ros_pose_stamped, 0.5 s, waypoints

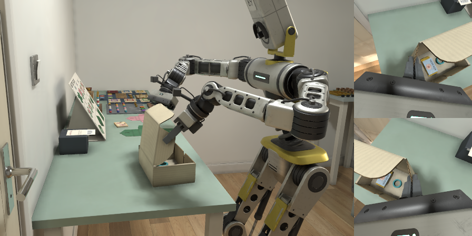R 511 -97 164, 57 35 -74, 59 -80 8, 2. L 504 148 165, 59 -31 -74, -54 -84 -8, 2. Base. Camera 761 1150 497, -27 -93 -25, -96 27 3
right_pose: {position: {x: 0.5113, y: -0.0973, z: 0.1640}, orientation: {x: -0.883, y: -0.304, z: -0.350, w: 0.075}}
right_gripper: {position: 0.0021}
left_pose: {position: {x: 0.5043, y: 0.1484, z: 0.1649}, orientation: {x: 0.892, y: -0.276, z: 0.352, w: 0.065}}
left_gripper: {position: 0.0021}
base: {forward: 0.0000, left: 0.0000, turn_left: 0.000}

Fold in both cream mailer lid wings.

right_pose: {position: {x: 0.4877, y: -0.0762, z: 0.1500}, orientation: {x: -0.889, y: 0.001, z: -0.458, w: 0.004}}
right_gripper: {position: 0.0002}
left_pose: {position: {x: 0.4820, y: 0.1256, z: 0.1507}, orientation: {x: 0.889, y: 0.028, z: 0.458, w: -0.008}}
left_gripper: {position: 0.0000}
base: {forward: 0.0000, left: 0.0001, turn_left: 0.000}
